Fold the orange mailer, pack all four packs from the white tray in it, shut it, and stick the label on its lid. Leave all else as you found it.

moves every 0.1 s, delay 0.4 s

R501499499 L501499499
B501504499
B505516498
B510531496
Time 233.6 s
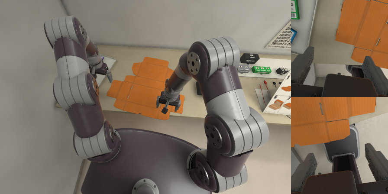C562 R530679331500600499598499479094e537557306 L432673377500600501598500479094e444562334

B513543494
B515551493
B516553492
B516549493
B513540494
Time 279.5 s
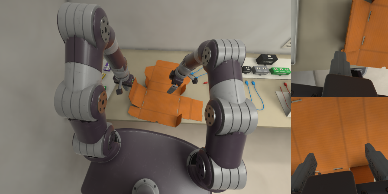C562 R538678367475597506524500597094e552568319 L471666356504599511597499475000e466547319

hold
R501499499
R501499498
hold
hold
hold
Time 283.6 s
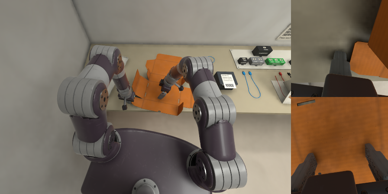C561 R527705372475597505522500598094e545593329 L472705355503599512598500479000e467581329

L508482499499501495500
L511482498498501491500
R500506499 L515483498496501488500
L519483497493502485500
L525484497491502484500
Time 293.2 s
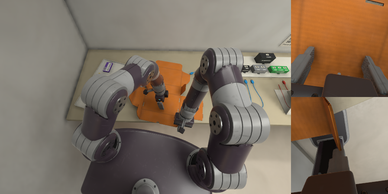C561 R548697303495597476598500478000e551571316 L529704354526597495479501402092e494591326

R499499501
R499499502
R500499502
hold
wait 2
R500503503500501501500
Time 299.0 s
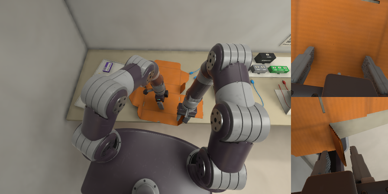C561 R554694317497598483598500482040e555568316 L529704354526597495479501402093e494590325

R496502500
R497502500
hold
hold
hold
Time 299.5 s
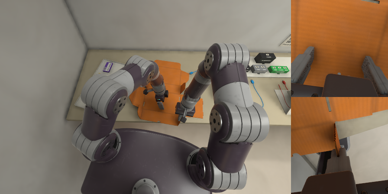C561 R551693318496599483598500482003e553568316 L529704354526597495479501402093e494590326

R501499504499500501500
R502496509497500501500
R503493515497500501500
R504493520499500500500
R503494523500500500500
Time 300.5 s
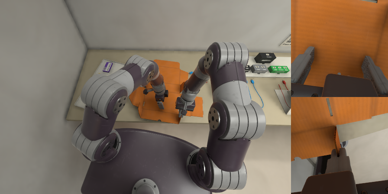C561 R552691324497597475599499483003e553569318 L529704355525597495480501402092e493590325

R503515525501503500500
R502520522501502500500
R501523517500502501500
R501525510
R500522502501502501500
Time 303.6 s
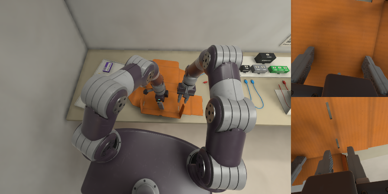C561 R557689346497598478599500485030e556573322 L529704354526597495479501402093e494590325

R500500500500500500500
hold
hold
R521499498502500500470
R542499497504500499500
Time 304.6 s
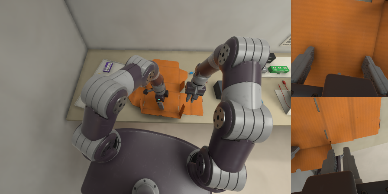C561 R567679342498599486599500485001e562562314 L529704354526597495479501402093e494590325

R538526508
R523517505501500499500
R508506502
hold
hold
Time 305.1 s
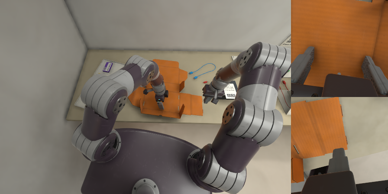C561 R592685342498600493599501485000e577568313 L529704354525597495479501402093e493590325

R500513501
R501527502501500499500
R502532502
R502530503
R501523502
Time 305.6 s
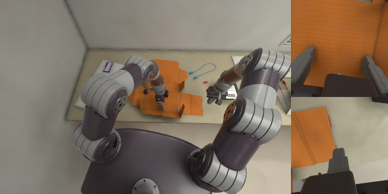C561 R598689344499600494599500485000e581573314 L529704354525597495479501402093e494590325

R500515500
R499509499
R499506500
hold
hold
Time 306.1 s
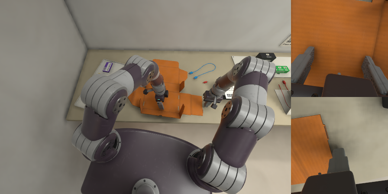C561 R599704345499600494599500485000e583585318 L529704354525597495479501402093e493590325

R499501500
R498501500
R493500501
R489499501
R490493501
R494486500500500501500
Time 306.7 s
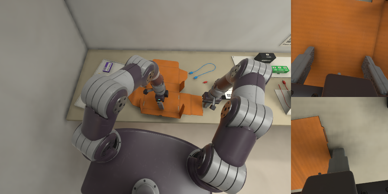C561 R599707345500600495599499485000e584587319 L529704354525597495479501402093e494590326

R492481500501500504500
R489479500501500508500
R485478500501501513500
R479478501502501517500
R472481502502501520500
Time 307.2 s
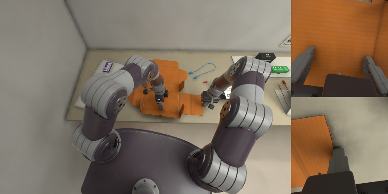C561 R596704345500600495599499485000e581584319 L528704354525597495479501402093e493590325

R467486503502500520500
R466498503502500514500
R471510502500500505500
R482519501499500498500
R495518501499500494500
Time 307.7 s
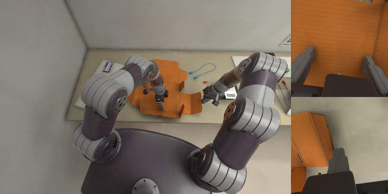C561 R589692347477597499596522484000e584577315 L528704354525597495479501402093e493590326

R501521499499500494500
R502522499499500495500
R498506500
R492486501
R485475502501500502500
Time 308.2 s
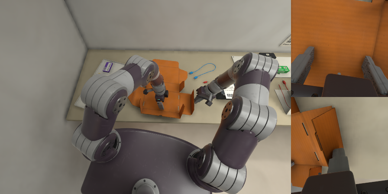C561 R578696348471596499594529484000e581580318 L529704354525597495479501402093e493590325

R479473502501500504500
R473475503501500506500
R468479504501500507500
R464485504501500509500
R462492505501500510500
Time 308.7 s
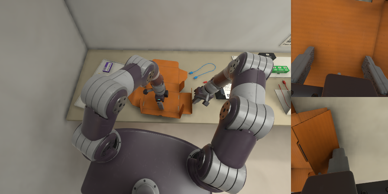C561 R576696348474597499595525484000e578579318 L529704354525597495479501402093e493590325

R462501505501500508500
R468508504501500505500
R495509500499499499500
R525507495498499494500
R541507493498499491500
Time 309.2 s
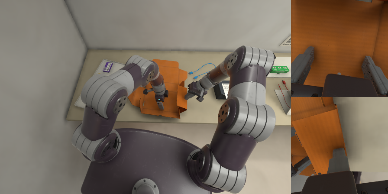C561 R561686351463593501592537484000e571572317 L529704355525597495479501402093e494590326

R544506492497500489500
R544506493497500487500
R541506497499499486500
R530504520502499488500
R517500544505500490500
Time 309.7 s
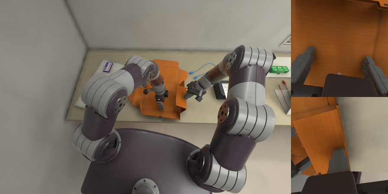C561 R563687351467594501593533485000e572572317 L529704354525597495479501402093e494590326

R509498556507501491500
R505495556508501491500
R490485547509501490500
R476476535510501489500
R479480519507500493500
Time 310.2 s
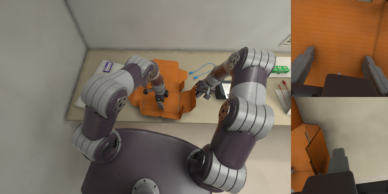C561 R581689358486599501598514485000e574575319 L529704354525597495479501402093e493590325

R491492506503500498500
hold
hold
hold
hold
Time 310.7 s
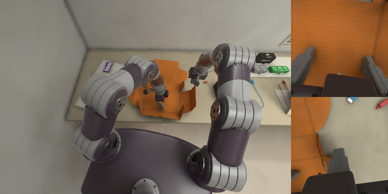C561 R576683379502599515599500485000e565576322 L529704354526597495479501402093e494590325

hold
R500500499
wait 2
R500499499
hold
R489501500501500499536
R469505501
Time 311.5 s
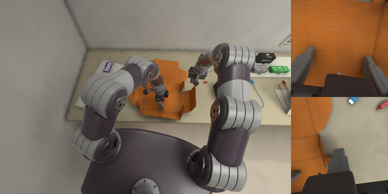C561 R575683379502599516599500485000e564575322 L529704354525597495479501402093e494590325

R464510502501500500500
R477516503
R491521504
R495522504
R496516503
R498507501
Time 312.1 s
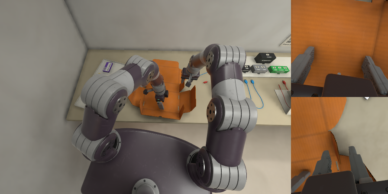C561 R565686380503599517599499485036e559576323 L529704354526597495479501402093e494590325

hold
hold
hold
R498499500501500500497
R496499500
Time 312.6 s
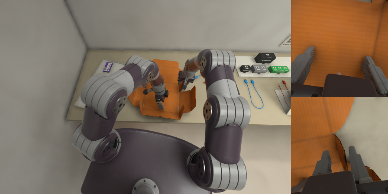C561 R563694381503599517599500485036e557584326 L529704354525597495479501402093e494590325

R496500500500500500497
R496500500
R497499500500500500497
hold
R500500499500500500497
hold
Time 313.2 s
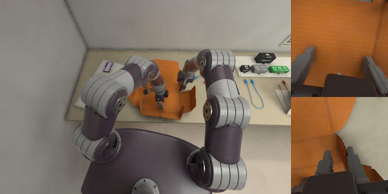C561 R562694381503598518599500485030e556584326 L529704354525597495479501402093e494590325

R500500500500500500497
hold
R500499500500500500497
hold
R500499499500500500497
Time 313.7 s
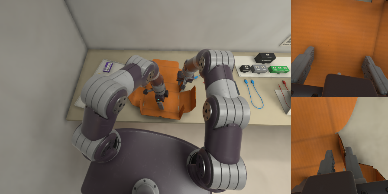C561 R561694381503598517599500485024e556584326 L529704354525597495479501402093e494590325

hold
R500500500500500500497
hold
R499500500500500500497
hold
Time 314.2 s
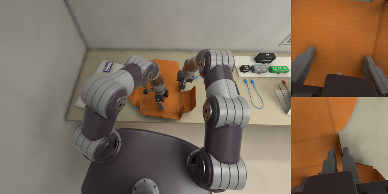C561 R561694382503598517599500485015e556584326 L529704354525597495479501402093e494590325

R500500499500500500497
hold
hold
hold
R499497495500500500497
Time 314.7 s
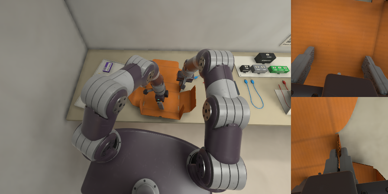C561 R561694382503598517599500485008e556584326 L529704354525597495479501402093e494590325

R498494490501500500500
R497492485
R496491481500500500506
R496491478500500500500
R496493477
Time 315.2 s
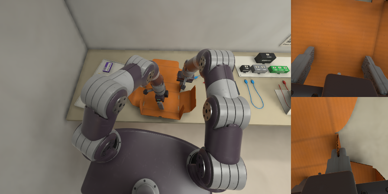C562 R561693381503598518599500485003e556583326 L529704354525597495479501402093e493590325

R495496476500499500500
R495499474500499500500
R495502473500500500500
R494506474500501501500
R492509476500504501500e496501494 Le501506503
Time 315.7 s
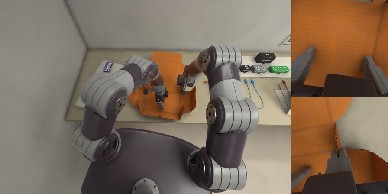C561 R560690372504598522599499485003e555575322 L529704354525597495478501402093e493590325

R490511477500508502500
R488514480501510503500
R489514483502510503500
R491514486502509503506
R493513489501508503500
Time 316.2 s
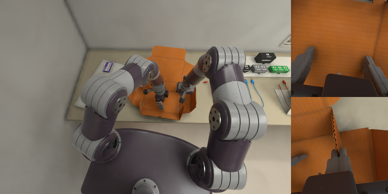C561 R557691360505597524598500481003e553572318 L529703354525597495478501402093e494589326

R496508494500505503500
R498503497500502502500
hold
hold
hold
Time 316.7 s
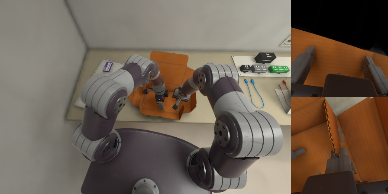C561 R553698354505597526594504465004e550579308 L529703354525597495478501402093e494590326

hold
R499500500500500500490
R499501499499500501500
R499503497494501502500
R499507494489502503500
R499510493487501503500e503498535
R498510494488500503500
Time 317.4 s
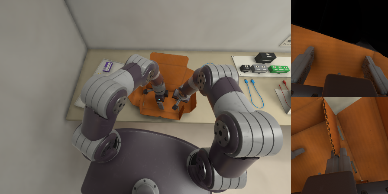C561 R553698353505597525593505464004e550580308 L529703354525597495478501402093e494589326

R498507497493500503500
hold
hold
R500504499
L499505499499499500481
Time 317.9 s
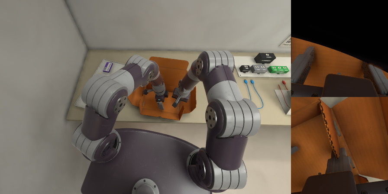C561 R553701351503600508593500463003e551578321 L529704354526597495478501402093e494591326

L498498503499497500500
R500505500 L496488509499495501500
R500506500 L488474509501497504500
R500506499 L478463503502502509500
L471457498503506513500
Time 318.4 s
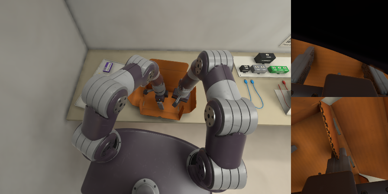C561 R552702351502600507593501463003e551579322 L529704354526597495479501402093e494590326

L468455497503508515500
L466463493503509513500
L465473487502510510500
L463486478501511506500
L462497472500512503500
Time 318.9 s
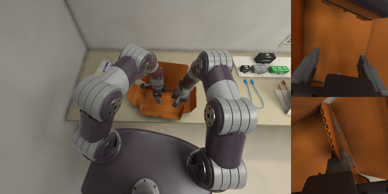C561 R552703351502600506593501462002e551580322 L521690356515599497479501402074e491576324

L465505472500511502500
L470509474499510501500
L481518481499507501500
L492526490
L499519500
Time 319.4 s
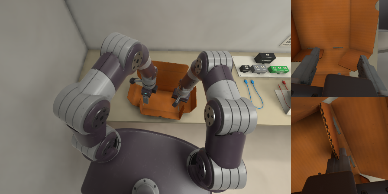C561 R552703351502600506593501462002e551580322 L502678348501600500461501408074e483562316

L501505509
L502496515501499500500
L502493516500498500500
L501494519500493500500
L500497523500487500500
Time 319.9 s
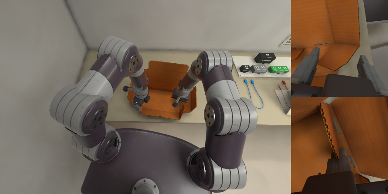C561 R552702350502600506593501462002e551580322 L493687340500600500452500412074e482566317

L500501525501482500500
L500504525501481500500
L501509523501484500500
L502512521501489500500
L501511513501494500500
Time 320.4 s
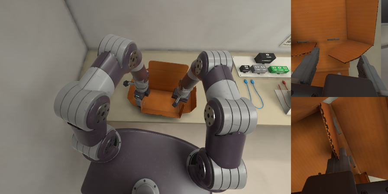C561 R552703351502600506593501462002e551580322 L494685350500600499461499408074e481567321

L500508504
L500505499
hold
R500504498499500501514
R500503498499500501510 L500505497501500501500
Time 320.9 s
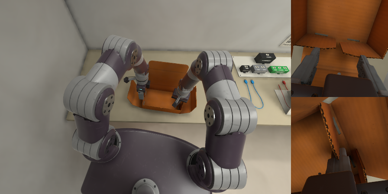C561 R552703350502600506593501462002e551580322 L494687362501600499485499401073e480572327

R500499500499500500500 L500506497
R500491498
R499486496
R500479498501497501500
R502471501501495502500
